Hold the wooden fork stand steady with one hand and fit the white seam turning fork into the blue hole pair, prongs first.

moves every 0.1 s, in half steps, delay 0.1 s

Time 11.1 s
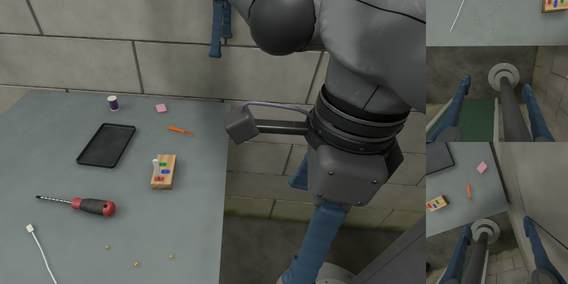C543 R506573426500600500526500597124e526530348 L529576291500600500526500597124e547506209

hold
R500502500500498500500
R497512497498492499500
R494528494491482497500
R490548486484470496500
R483564480478458496500e496488520
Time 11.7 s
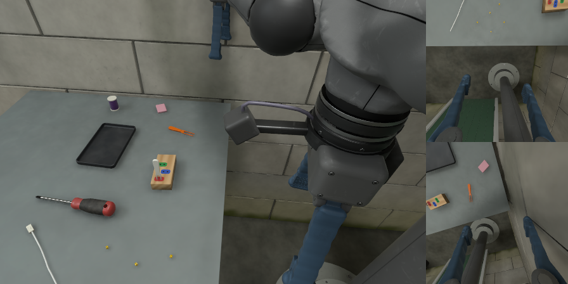C543 R506576425501600497519503598124e525530349 L529576291500600500525500597124e547506209

R477580467471446501500e494484523
R470592451466434504500e494480527
R463600432459424510500e494482529
R452600412456418520500e495482531
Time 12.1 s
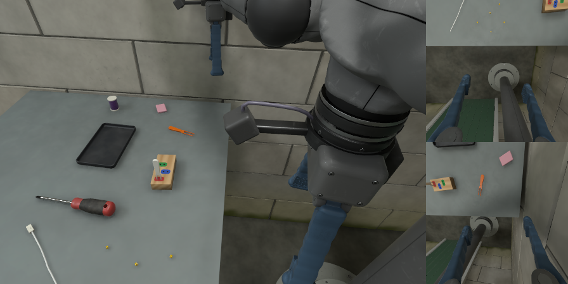C543 R501591419505598479484521596124e524527354 L529576291500600500525500597124e547506209

R442592392452414529500e495480531
R435580376451414538500e497480530
R429562363451418546500e496478528
R427542355451424553500e497478526
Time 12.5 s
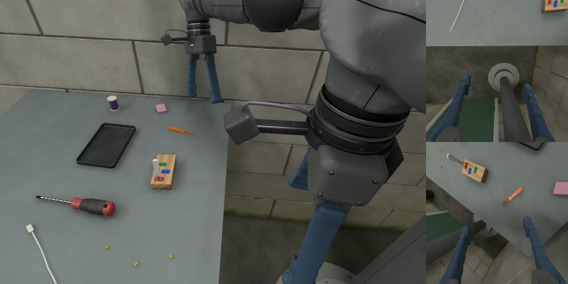C543 R491608399507589454434538564124e524523360 L529576291500600500525500597124e547506209

R425520356455432558500e499478523
R427502363459442556500e500480521
R433488376464452555500e499482517
R443478396470462547500e500484515
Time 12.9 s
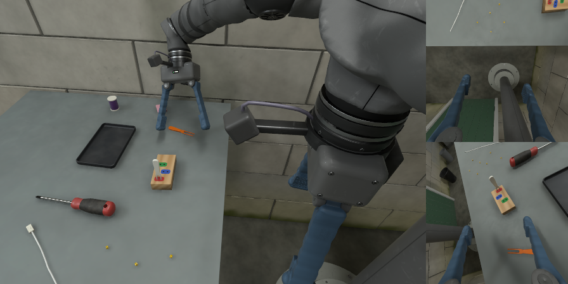C543 R477611374503574433405522520124e523520364 L529576291500600500525500597124e547506209

R455476420476474539500e501486510
R470482449485484526500e500490508
R484490474492492515500
hold
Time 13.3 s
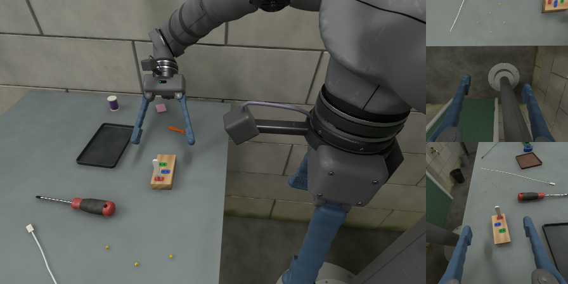C543 R470608361499565424400502502124e523519366 L529576291500600500525500597124e547506209

hold
R500500500
hold
R500500500500500500460
R500500500500500500460 L486514523502498506500
R500500500500500500460 L463534557502496514500
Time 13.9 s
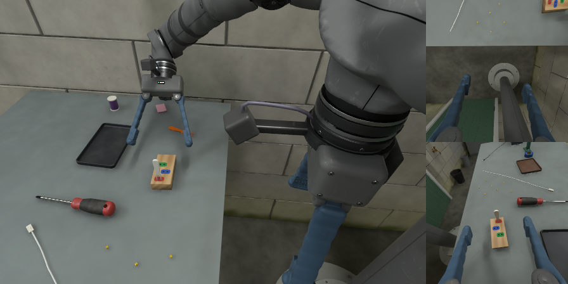C543 R469607360499564424400500502124e523518366 L529576291500600500525500597124e547506210

L445552588503494522500
L437558601504492526500
R500500500500500500460 L435558603504492528500
R500500500500500500460 L435558603504492528500
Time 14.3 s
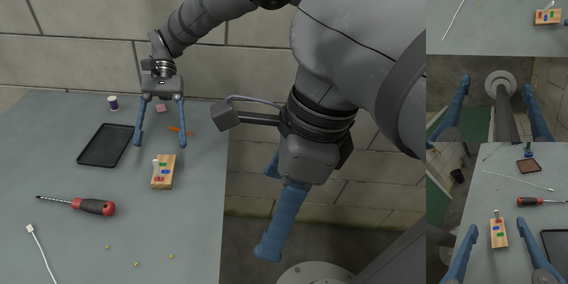C543 R469607360499564424400500502084e523518366 L520585306487599501521501598124e540511225

R500500500500500500460 L435560603505492530500e473544598
R500500500500500500460 L435560603505492530500e478548599
R500500500500500500463 L433560602505490532500e485550601
L431560603506490534500e490548603
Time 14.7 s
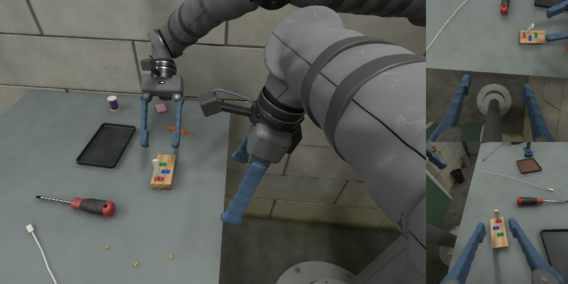C543 R469607360499565424400500502036e523518365 L508596324471596502516503599124e536519244

L430560601506490534500e497552606
L430560599506492534500e505556605
L428560593506492534500
L426562585506492534500
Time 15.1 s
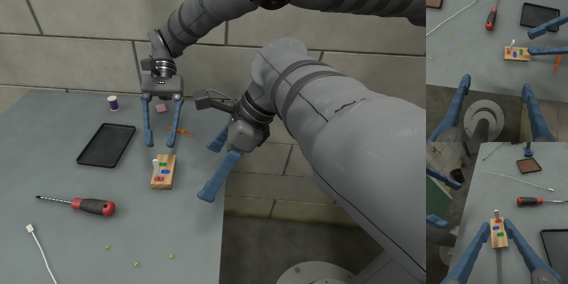C543 R469607360499565424400500502034e523518365 L496607342453588502509502600124e536528263

L430556573506490534500
L438550563505492532500
L455534545503494524500
hold
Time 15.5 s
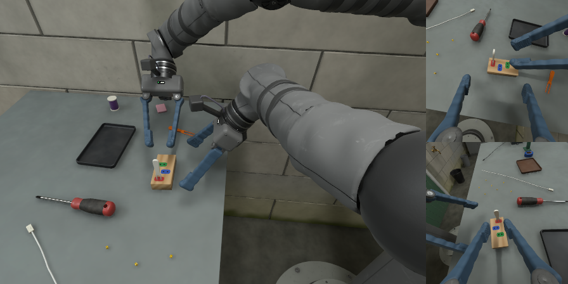C543 R469607360499565424400500502034e523518365 L484617355438578501503501600124e541538278

hold
hold
hold
R498526471e500534466 L483520499501500502500
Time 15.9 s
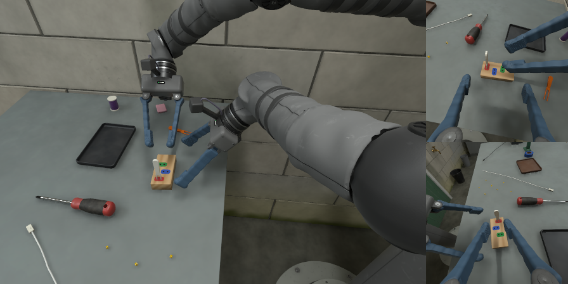C543 R469607360499565424400500502034e523518366 L482618357435576501502500600124e541539280

R495548443498502501500e504564436 L468536499
R497560428e506578425 L465544500
R498550438e509564439 L469536501502502501500
R499538454e509544460 L478528503
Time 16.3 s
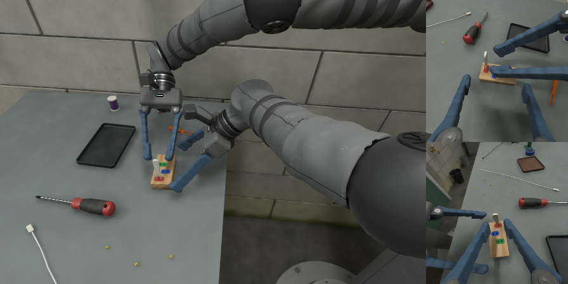C543 R468615351498564423400500502034e524530355 L477624357435576501502500600124e543545282

R500528465 L481524500
R500516479 L487514500
R500506492500500500500
hold
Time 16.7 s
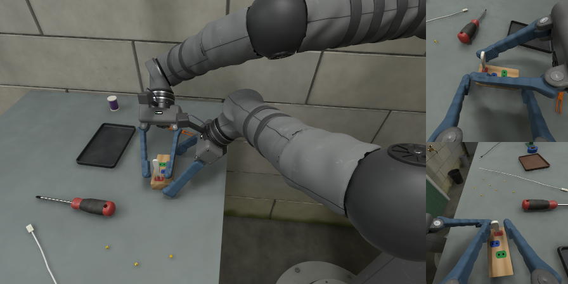C543 R468619345498564423400500502034e525533351 L474627357434575502503499600124e544548282

R501502502500500500466 L500500500500500500466
R501500502
R500500500
hold
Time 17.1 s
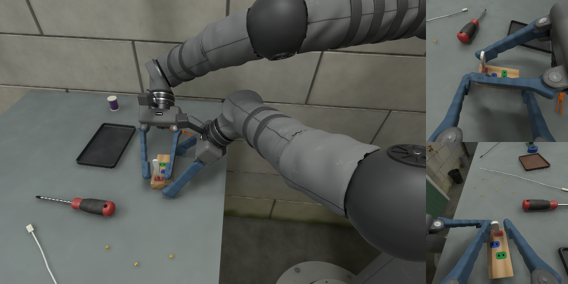C543 R468620345498564423400500502027e525533351 L474627357434575502503499600124e544548282

hold
hold
hold
hold
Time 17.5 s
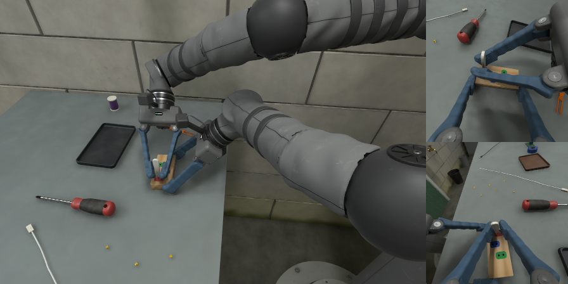C543 R468620345498564423400500502012e525533351 L474627357434575502503499600099e544548282

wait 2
R500490500
R500478500
R500466500
R501460502
R504466505
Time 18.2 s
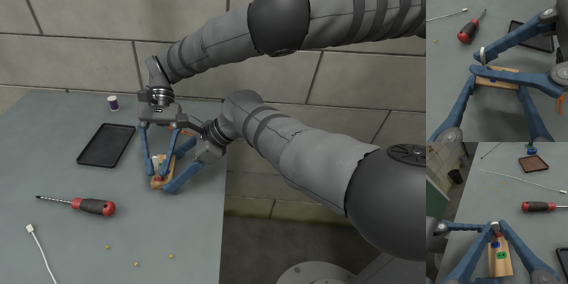C543 R468615345498564423400500503012e525529350 L474627357434575502503499600099e544548282

R506474513
R511486524
R516496531
R515504529
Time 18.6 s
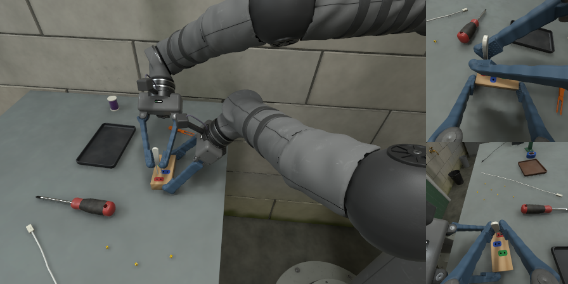C543 R470611348498564423400500503012e525526351 L474627357434575502503499600099e544548282

R510510518
R505512509
R503512503
R501508502
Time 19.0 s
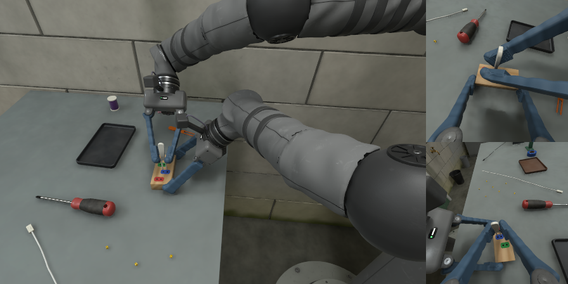C543 R471613351498564423400500502012e525527353 L474627357434575502503499600099e544548282

R500504500
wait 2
R500502500
hold
R499506498
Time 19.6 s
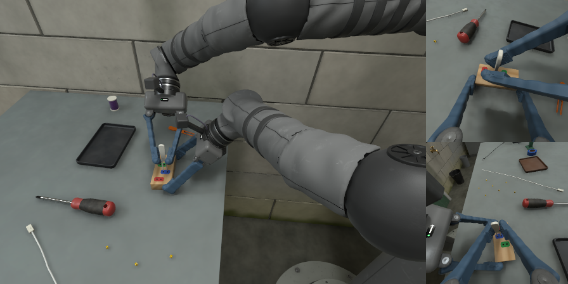C543 R471614351498564423400500502012e525528353 L474627357434575502503499600099e544548282

R500510500
R500514500
R500514500
R500514500
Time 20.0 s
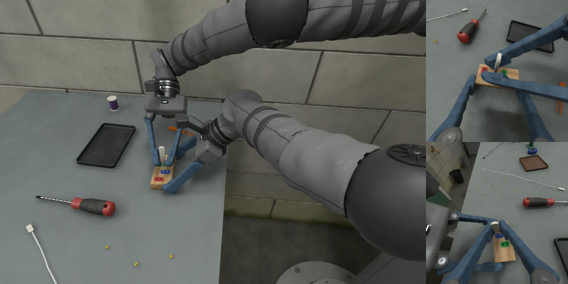C543 R471616351498564423400500502012e525529353 L474627357434575502503499600099e544548282

R500512500
R498512501
R498514501
R500514500
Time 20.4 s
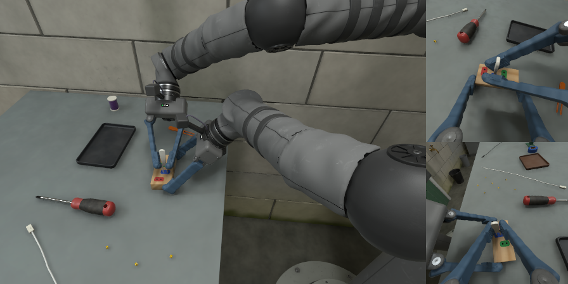C543 R471618351498564423400500502012e524531354 L474627357434575502503499600099e544548282

R500514500
R500510500
R500506500
R500500500
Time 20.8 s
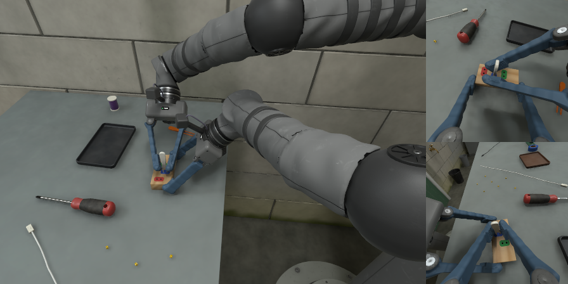C543 R471620351498564423400500502012e524533354 L474627357434575502503499600099e544548282

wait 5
R500500500500500500522 L500500500500500500525
hold
hold
hold
hold
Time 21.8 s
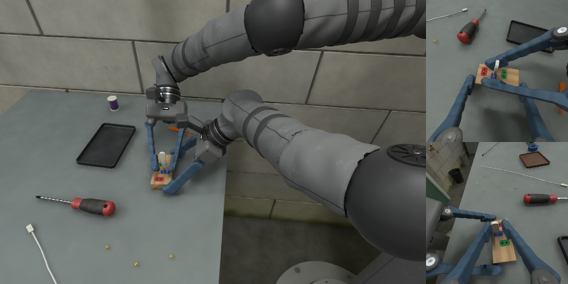C543 R471620351498564423400500502034e525533354 L474627357434575502503499600124e544548282

hold
R501498502 L502498499
R500488515 L510488499
R501476529 L521476500
R500458548 L534462500
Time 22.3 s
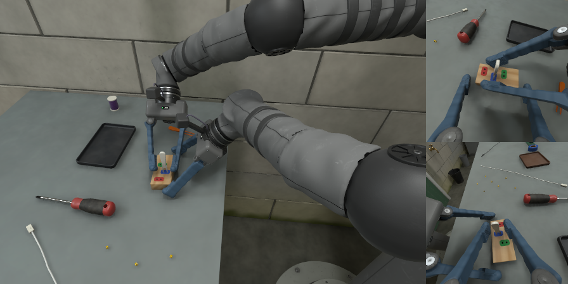C543 R471619352498564423400500502034e524531355 L475626357434575502503499600124e543546281

R502446560 L544454499
R503436570 L554448498
R501432571 L562448498
R500430567 L565452499
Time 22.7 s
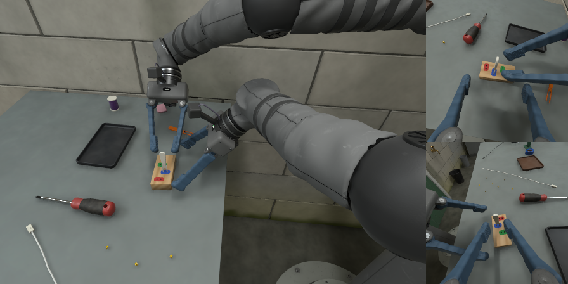C543 R472610361498564423400500503034e523526360 L482619357434575503503499600124e541540279

R501436558 L560458498
R502458539 L539474498
R501480518 L518488499
L504498501
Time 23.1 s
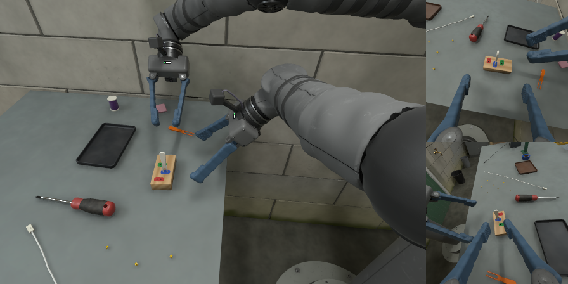C543 R472599373498564423400500503034e523519368 L493611356434575503503499600124e540531277

hold
hold
hold
hold
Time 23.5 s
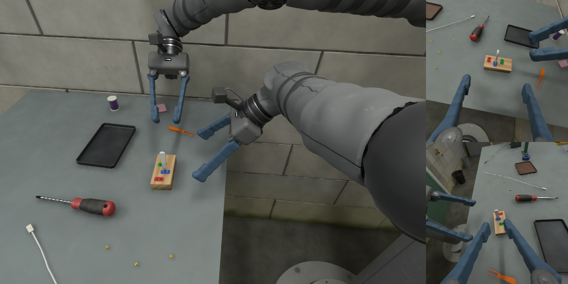C543 R472599373498564423400500502034e523519368 L493611356434575502503499600124e540531277

hold
hold
hold
hold
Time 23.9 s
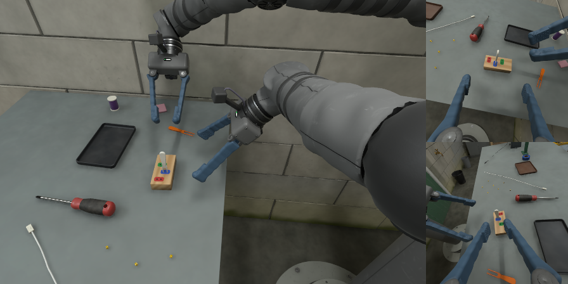C543 R472599373498564423400500502034e523519368 L493611356434575502503499600124e540531277

hold
hold
hold
hold
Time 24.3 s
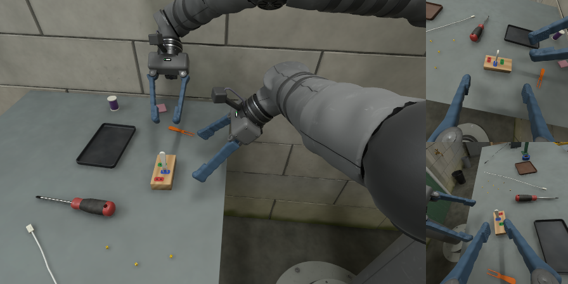C543 R472599373498564423400500502034e523519368 L493611356434575502503499600124e540531277

done
